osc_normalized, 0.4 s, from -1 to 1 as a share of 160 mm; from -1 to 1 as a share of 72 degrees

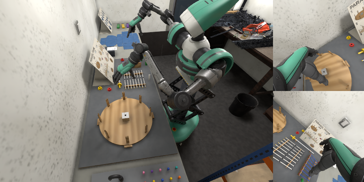R 395 -323 383, 0 0 -100, 100 0 0, 72, tips 15 -12 123, 15 106 124, 6 44 75, -10 40 66, -21 39 60. L 554 90 304, 0 1 -100, -100 0 0, 96, tips 15 12 123, 21 -106 124, 4 -106 125, -12 -107 122, -28 -104 102. Base. Camera 611 690 826, -14 -67 -73, -97 23 -2

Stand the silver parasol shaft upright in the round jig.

[0.000, 0.000, 0.000, 0.000, 0.000, 0.000, -0.50, 0.000, 0.000, 0.000, 0.000, 0.000, 0.000, 0.000, 0.000, 0.000, 0.000, 0.000, 0.000, 0.000, 0.000, 0.000, 0.001, 0.002, 0.000, 0.000, 0.000, 0.000, -1.00, 0.000, 0.000, 0.000, 0.000, 0.000, 0.000, 0.000, 0.000, 0.000, 0.000, 0.000, 0.000, 0.000, 0.000, 0.000, 0.191, 0.668, -0.035]
